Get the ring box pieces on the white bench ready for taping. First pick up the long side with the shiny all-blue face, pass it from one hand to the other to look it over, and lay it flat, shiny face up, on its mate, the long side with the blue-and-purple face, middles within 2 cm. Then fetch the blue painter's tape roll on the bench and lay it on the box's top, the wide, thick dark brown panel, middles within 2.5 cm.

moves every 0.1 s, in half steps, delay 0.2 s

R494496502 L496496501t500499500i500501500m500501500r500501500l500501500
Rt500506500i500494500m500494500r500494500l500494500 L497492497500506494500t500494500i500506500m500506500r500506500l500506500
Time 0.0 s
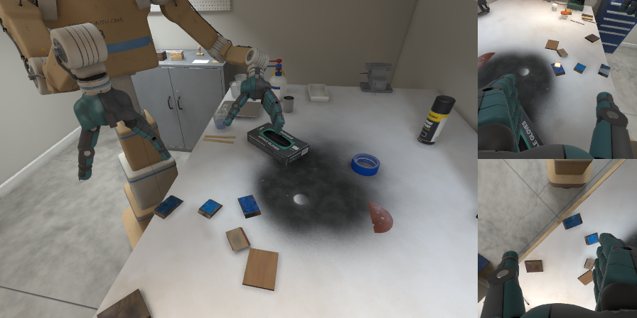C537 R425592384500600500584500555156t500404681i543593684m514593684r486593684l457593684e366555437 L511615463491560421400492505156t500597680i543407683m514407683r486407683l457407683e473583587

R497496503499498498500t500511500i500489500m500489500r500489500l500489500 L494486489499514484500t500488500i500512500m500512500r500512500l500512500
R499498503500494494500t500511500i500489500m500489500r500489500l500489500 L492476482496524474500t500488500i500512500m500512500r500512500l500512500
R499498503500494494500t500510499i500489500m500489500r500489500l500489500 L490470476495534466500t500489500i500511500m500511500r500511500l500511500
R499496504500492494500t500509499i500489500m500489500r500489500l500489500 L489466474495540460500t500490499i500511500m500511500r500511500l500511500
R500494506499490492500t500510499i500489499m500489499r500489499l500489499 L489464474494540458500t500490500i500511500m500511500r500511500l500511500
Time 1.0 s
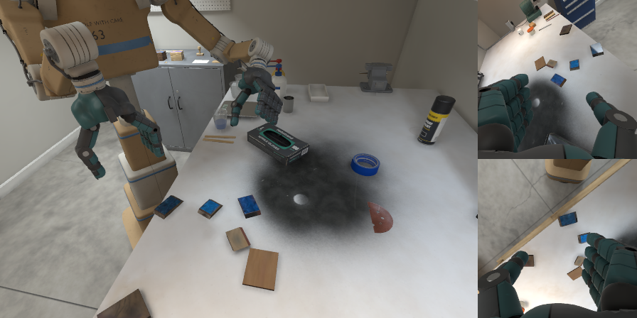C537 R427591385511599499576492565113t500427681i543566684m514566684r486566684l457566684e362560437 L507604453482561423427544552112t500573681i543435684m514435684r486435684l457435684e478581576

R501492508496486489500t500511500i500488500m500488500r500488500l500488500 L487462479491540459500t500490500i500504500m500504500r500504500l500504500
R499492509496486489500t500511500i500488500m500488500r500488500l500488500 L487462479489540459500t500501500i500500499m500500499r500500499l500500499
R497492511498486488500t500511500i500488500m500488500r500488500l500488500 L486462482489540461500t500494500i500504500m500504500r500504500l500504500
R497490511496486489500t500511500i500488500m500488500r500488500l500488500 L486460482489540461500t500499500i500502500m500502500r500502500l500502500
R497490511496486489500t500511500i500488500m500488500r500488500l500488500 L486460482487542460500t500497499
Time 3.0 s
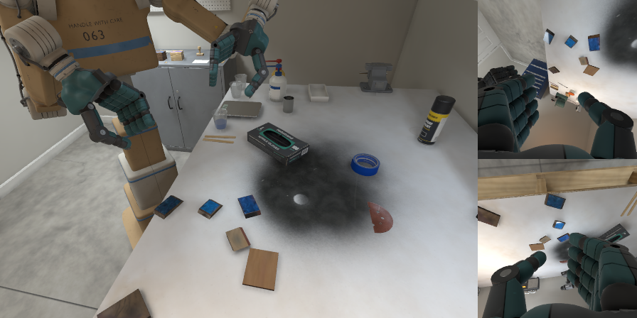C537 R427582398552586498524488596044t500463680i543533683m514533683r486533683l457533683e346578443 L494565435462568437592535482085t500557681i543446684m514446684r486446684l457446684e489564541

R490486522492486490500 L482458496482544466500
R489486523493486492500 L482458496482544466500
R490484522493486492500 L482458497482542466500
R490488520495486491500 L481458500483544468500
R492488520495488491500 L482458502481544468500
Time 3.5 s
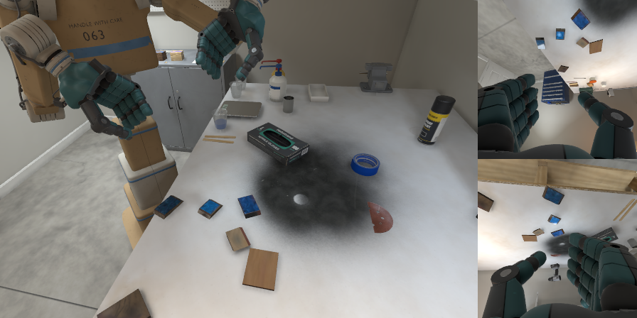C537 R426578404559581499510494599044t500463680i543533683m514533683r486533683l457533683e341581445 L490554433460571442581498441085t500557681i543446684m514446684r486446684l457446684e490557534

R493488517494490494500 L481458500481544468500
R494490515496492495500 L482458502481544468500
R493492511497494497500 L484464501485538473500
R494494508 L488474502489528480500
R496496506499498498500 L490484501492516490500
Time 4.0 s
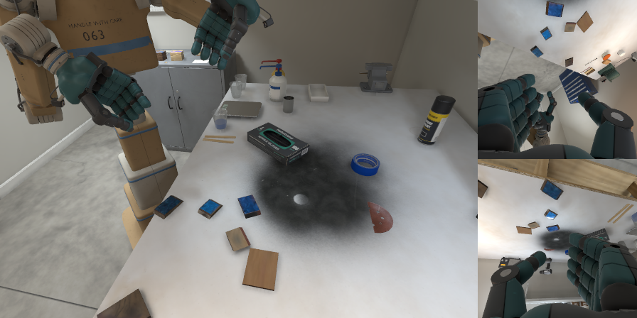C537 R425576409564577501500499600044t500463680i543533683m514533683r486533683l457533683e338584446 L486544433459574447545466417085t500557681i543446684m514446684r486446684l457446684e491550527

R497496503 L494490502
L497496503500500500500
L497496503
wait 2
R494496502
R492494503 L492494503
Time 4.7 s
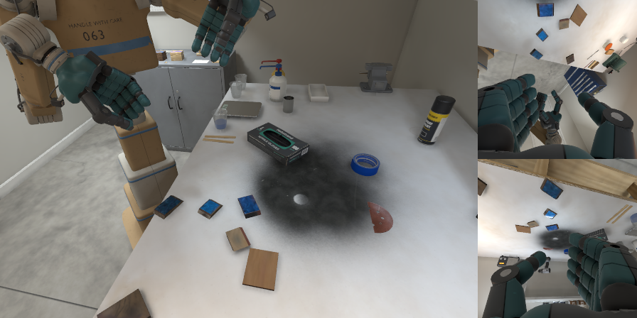C537 R424576409564577501499500600044t500463680i543533683m514533683r486533683l457533683e337584447 L486541434458575448533460415085t500557681i543446684m514446684r486446684l457446684e491547525

L492492503
R494496502
hold
hold
hold
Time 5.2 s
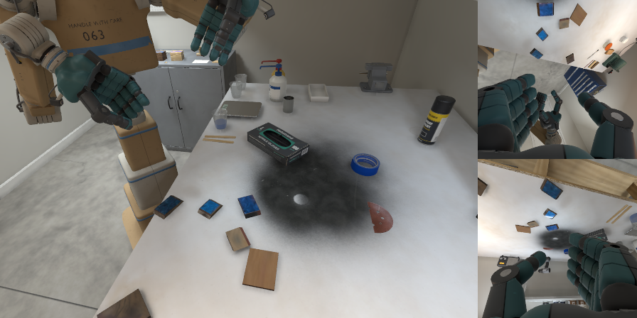C537 R424575410564577501499500600044t500463680i543533683m514533683r486533683l457533683e337584446 L485541434458575448533460415085t500557681i543446684m514446684r486446684l457446684e491547525

R496500501 L494500502
R496506501e505504496 L494506502e494508489
R496516501e504516494 L496516501e496518489
R496526501e504524494 L496524501e496526489
R496532501e504532494 L496532501e497534491
R496540501e503538497 L496540501e495540491
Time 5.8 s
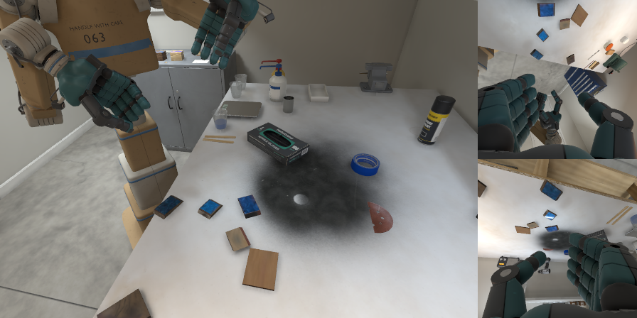C537 R424578410564577501499500600044t500463680i543533683m514533683r486533683l457533683e337586446 L485544434458575448533460415085t500557681i543446684m514446684r486446684l457446684e490550525

R496548501e503542501 L497548503e496546493
R496548501e503542503 L496546501e494546494
R496542501e504538499 L496540501e495542491
R498536501e505536496 L494536502e496538489
R498534501e506534494 L496534501e496536489
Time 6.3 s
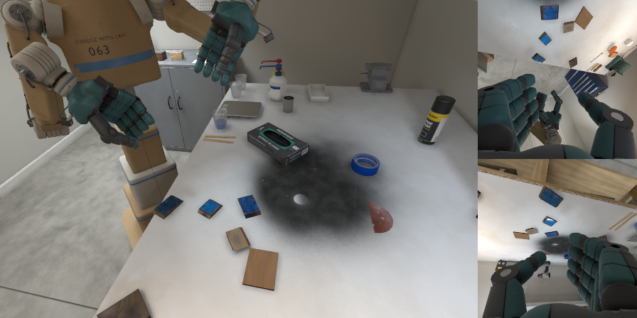C537 R424591410564577501499500600044t500463680i543533683m514533683r486533683l457533683e336598447 L485557434458575448533460415085t500557681i543446684m514446684r486446684l457446684e490562525

R496536501e504536494 L496534501e496536489
R496538501e503538495 L496536501e497538491
R496540501e503538497 L496540501e497540491
R496536501e505536496 L496538501e497538491
R496534501e504534494 L496534501e497536491
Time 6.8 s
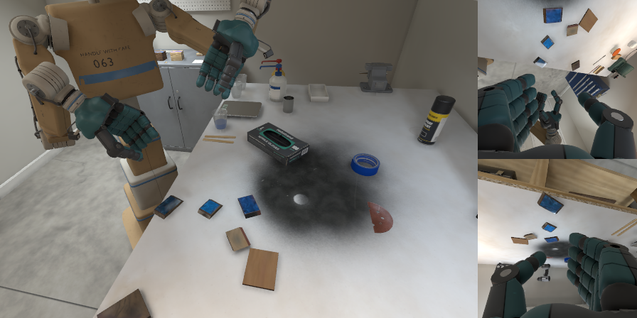C537 R424603409564577501499500600044t500463680i543533683m514533683r486533683l457533683e337610447 L485568434458575448533460415085t500557681i543446684m514446684r486446684l457446684e490573525

R496536501e505536496 L497536503e497538491
R496538501e504536494 L497536503e497538491
R496538501e504538494 L496536501e497540491
R498538501e504538494 L496536501e496540489
R496538501e504538494 L496538501e497540491
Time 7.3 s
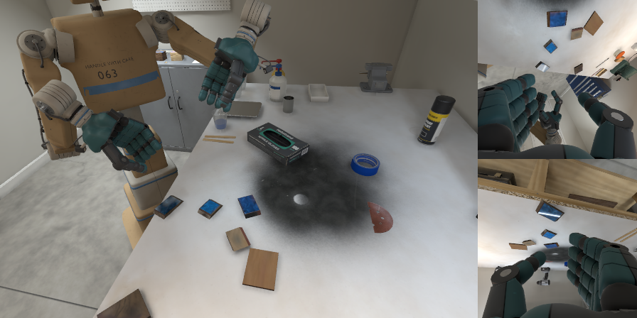C537 R424614409564577501499500600044t500463680i543533683m514533683r486533683l457533683e337621447 L485579434458575448533460415085t500557681i543446684m514446684r486446684l457446684e491584525

R496540501e503538497 L496540501e497540491
R496538501e503538497 L496538501e497540491
R496538501e504538494 L496536501e497540491
R498538501e504538494 L496536501e499540490
R498536501e504538494 L496536501e499540490
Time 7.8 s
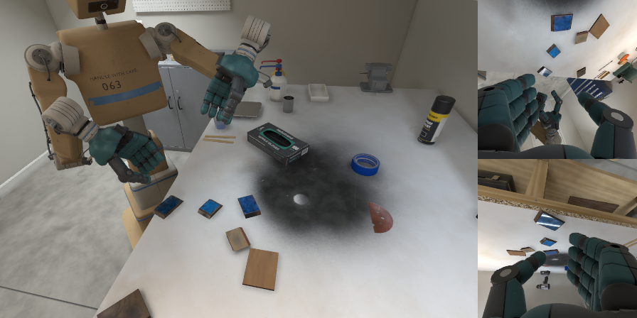C537 R424625410564577501499500600044t500463680i543533683m514533683r486533683l457533683e337632447 L485591434458575448533460415085t500557681i543446684m514446684r486446684l457446684e491596525

R496536501e504538494 L496536501e499540490
R496534501e504536492 L496532501e499536490
R496526501e504532488 L496524501e500532487
R496514501e504520488 L497514503e501520489
R496506501e504508494 L497506503
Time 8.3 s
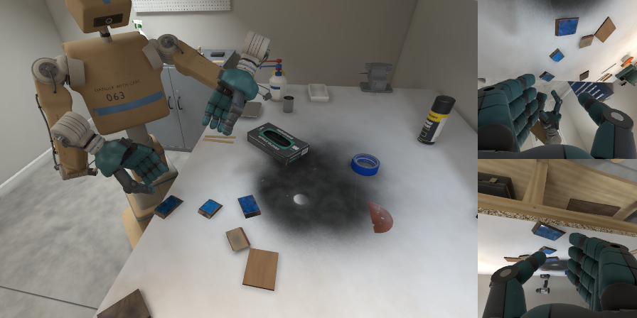C537 R424636409564577501499500600044t500463680i543533683m514533683r486533683l457533683e337644446 L485601434458575448533460415085t500557681i543446684m514446684r486446684l457446684e491607525

hold
hold
R498498501
R498498501
hold
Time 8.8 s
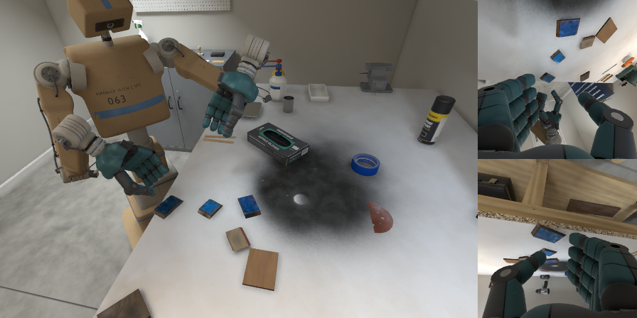C537 R424637410564577501499500600044t500463680i543533683m514533683r486533683l457533683e337647445 L485603434458575448533460415085t500557681i543446684m514446684r486446684l457446684e492610524

R507504502
R523514501
R540526500
R548534499
R543534496 L498496501
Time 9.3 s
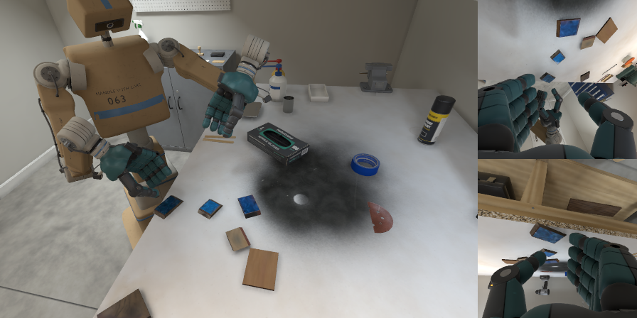C537 R428640409564577501499500600044t500463680i543533683m514533683r486533683l457533683e340647447 L485603434458575448533460415085t500557681i543446684m514446684r486446684l457446684e492610524

R531526492
R527516487
R530506484
R537500484
R542496480
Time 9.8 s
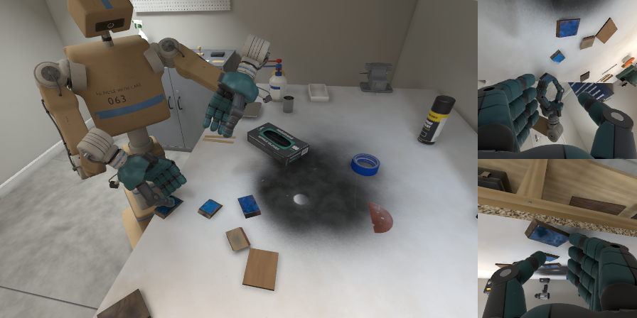C537 R439648407564577501499499600044t500463680i543533683m514533683r486533683l457533683e348648452 L485603434458575448533460415085t500557681i543446684m514446684r486446684l457446684e492610524

R542496474
R538496469
R530496465
R525496462
R518496467
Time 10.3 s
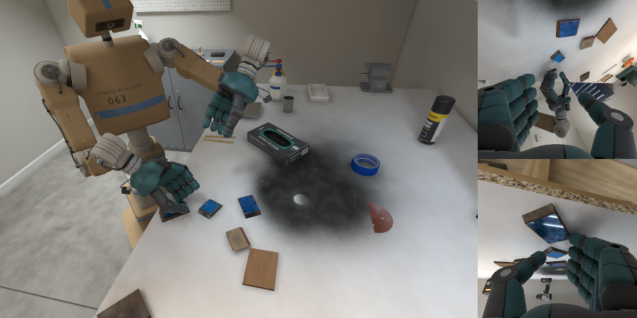C537 R451648400564577502498499600044t500463680i543533683m514533683r486533683l457533683e355641448 L485603434458575448533460415085t500557681i543446684m514446684r486446684l457446684e492610524

R509496476
R503496489
R499494496
hold
hold
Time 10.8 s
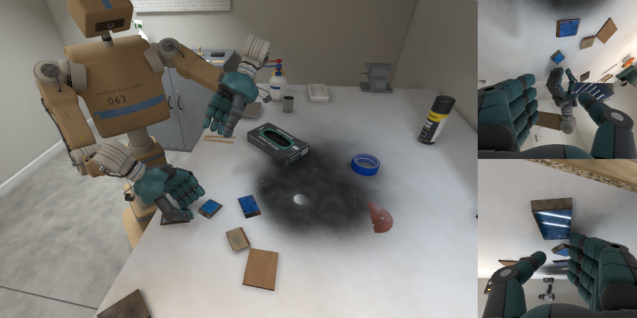C537 R455648393564577501499499600044t500463680i543533683m514533683r486533683l457533683e358635443 L485603434458575448533460415085t500557681i543446684m514446684r486446684l457446684e492610524

R498498501
R506494504
R516490505
R526488502
R530490494
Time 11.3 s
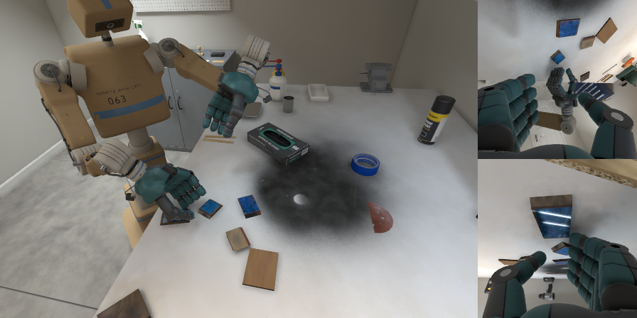C537 R457647393564577501499500600044t500463680i543533683m514533683r486533683l457533683e358635443 L485603434458575448533460415085t500557681i543446684m514446684r486446684l457446684e492610524

R525492481
R517498469497500499500
R505502465
R498502467
R489502474
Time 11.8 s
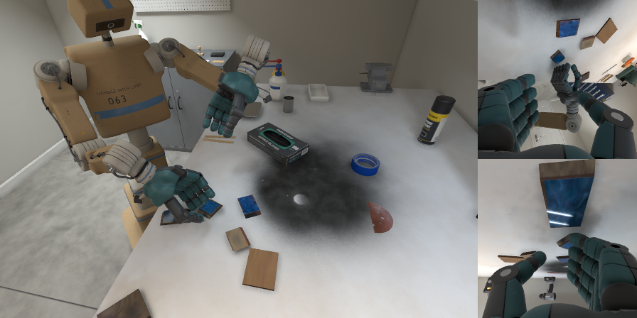C537 R464647388564577501498500600044t500463680i543533683m514533683r486533683l457533683e363628440 L485603434458575448533460415085t500557681i543446684m514446684r486446684l457446684e492610524

R481500481
R471500489
R464498493
R458498493
R456496495
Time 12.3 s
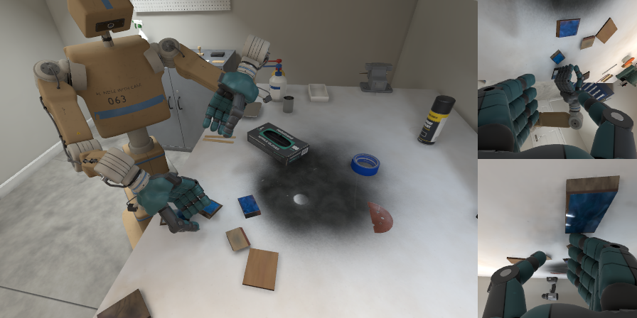C537 R460648382564577500499501600044t500463680i543533683m514533683r486533683l457533683e361626436 L485603434458575448533460415085t500557681i543446684m514446684r486446684l457446684e492610524

R456498495
R459496497
R461498498
R464496499
R473498501
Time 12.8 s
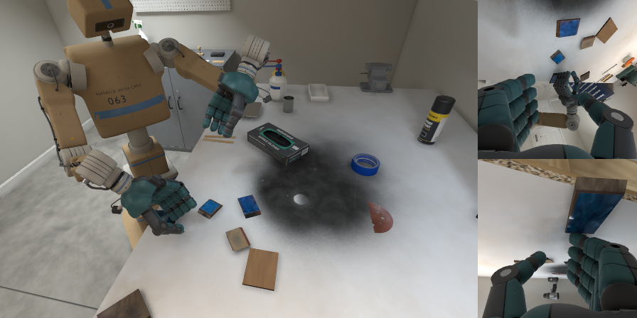C537 R449648380565576500499501600044t500463680i543533683m514533683r486533683l457533683e353630435 L485603434458575448533460415085t500557681i543446684m514446684r486446684l457446684e492610524

R481498500
R490498501
R494496502
hold
hold
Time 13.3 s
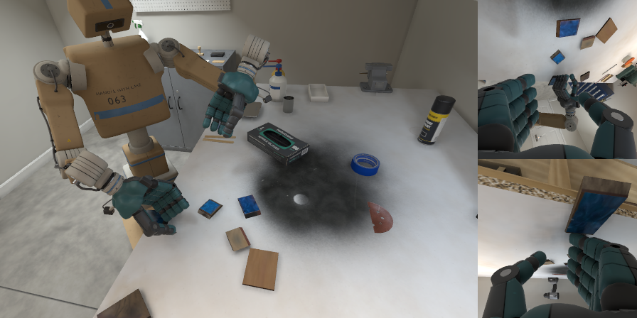C537 R444648380564577500499501600044t500463680i543533683m514533683r486533683l457533683e348632435 L485603434458575448533460415085t500557681i543446684m514446684r486446684l457446684e492610524

R500484500t500497500i500504500m500503500r500503500l500503500
R498470501502500499500t500493500i500507500m500507500r500507500l500507500
R485456499508504499500
R465448495516510497500
R437452493528514495500
R411462498540516495500
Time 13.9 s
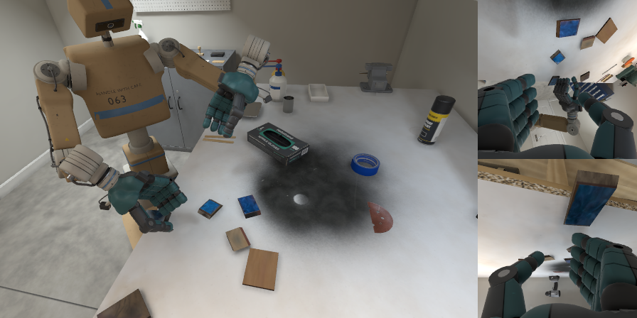C537 R442641380565576502501496600054t500459680i543539683m514539683r486539683l457539683e348630432 L485603434458575448533460415085t500557681i543446684m514446684r486446684l457446684e492610524

R396472505545520496500
R394480512547520497500
R401490520552518500500
R409496524553518501500
R423506523553520501500
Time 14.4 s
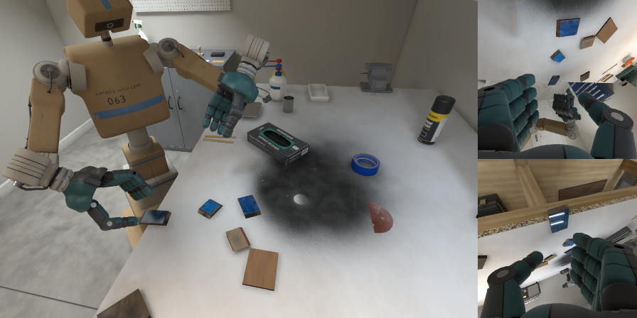C537 R418633381569570518518459589057t500457680i543540683m514540683r486540683l457540683e327628425 L485603434458575448533460415085t500557681i543446684m514446684r486446684l457446684e492610524

R439516520553520501500
R458532514552520500500
R475544508552524498500
R494558502550526498500
R508564499544526498500
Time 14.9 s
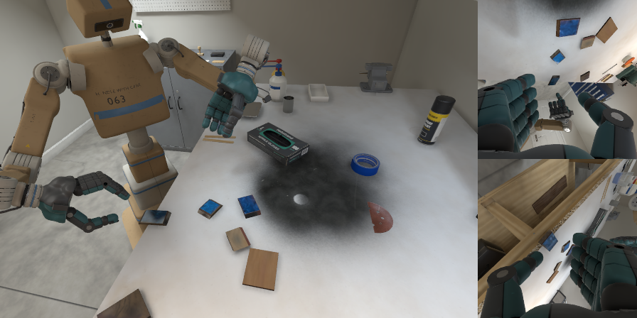C537 R402637386573558535531425558057t500457680i543540683m514540683r486540683l457540683e309630426 L485603434458575448533460415085t500557681i543446684m514446684r486446684l457446684e492610524

R515558499533522498500
R513544500523516499500
R507520502511508501500
hold
R499496503
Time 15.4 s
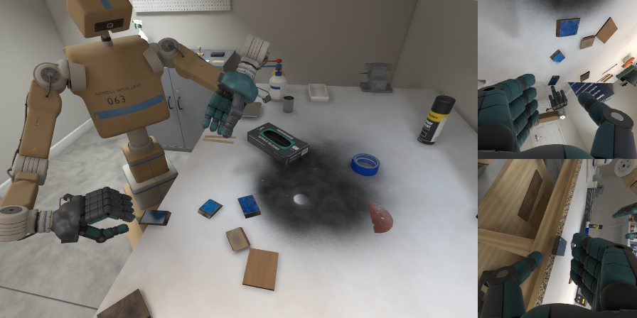C537 R404653385582542538538409518057t500457680i543540683m514540683r486540683l457540683e308637432 L485603433458575449533460415085t500557681i543446684m514446684r486446684l457446684e492610524

R499498503500500500500
hold
hold
hold
hold
R501494502
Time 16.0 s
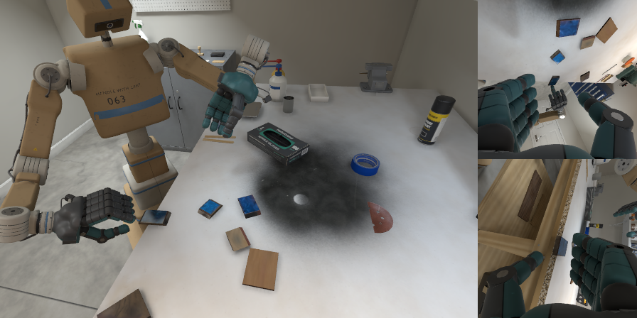C537 R404653385582542537539409518057t500457680i543540683m514540683r486540683l457540683e308638432 L485603433458575449533460415085t500557681i543446684m514446684r486446684l457446684e492610524

hold
R501496504
hold
R499496503
hold
R501498504501500496500t500505500i500495500m500495500r500495500l500495500
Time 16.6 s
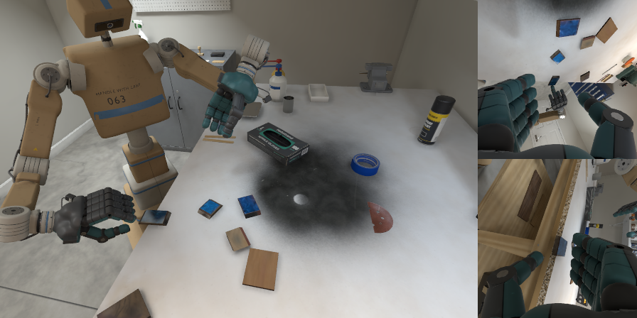C537 R405653385582542537539409518057t500457680i543540683m514540683r486540683l457540683e309638432 L485603433458575449533460415085t500557681i543446684m514446684r486446684l457446684e492610524

R506502506503502491500
R511510509508502485500
R516514511510500478500t500505500i500495500m500495500r500495500l500495500
R521516512512500473500t500505500i500495500m500495500r500495500l500495500
R523516511511502471500t500505500
R523514513510502473500t500505500i500496500m500496500r500496500l500496500
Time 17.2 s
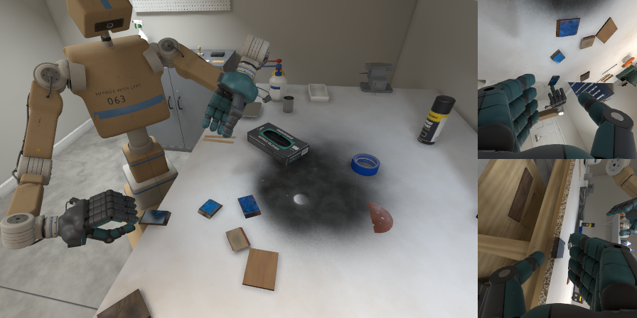C537 R407655386586533539531406514049t500460680i543536683m514536683r486536683l457536683e310640434 L485603434458575448533460415085t500557681i543446684m514446684r486446684l457446684e492610524

R521510514510502478500t500505500i500496500m500496500r500496500l500496500
R521506514507502483500t500505500i500496500m500496500r500496500l500496500
R523502513506500487500t500505500i500496500m500496500r500496500l500496500
R518500511505500490500t500505500i500496500m500496500r500496500l500496500
R513498508t500505500i500496500m500496500r500496500l500496500
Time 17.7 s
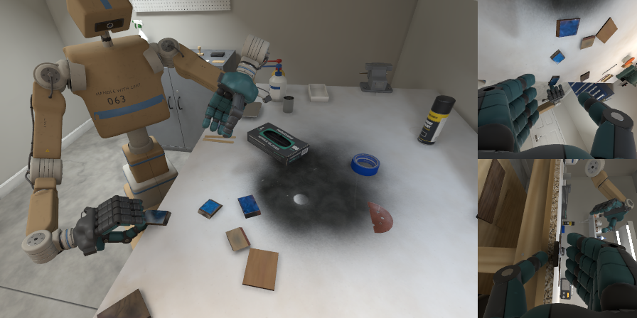C537 R414659389592506540505400503035t500467680i543529683m514529683r486529683l457529683e317644438 L485603433458575449533460415085t500557681i543446684m514446684r486446684l457446684e492610524

R506498506501500497500t500505500i500496500m500496500r500496500l500496500
Rt500504500i500496500m500496500r500496500l500496500
Rt500504500i500496500m500496500r500496500l500496500
R503494503t500504500i500496500m500496500r500496500l500496500
Rt500504500i500496500m500496500r500496500l500496500
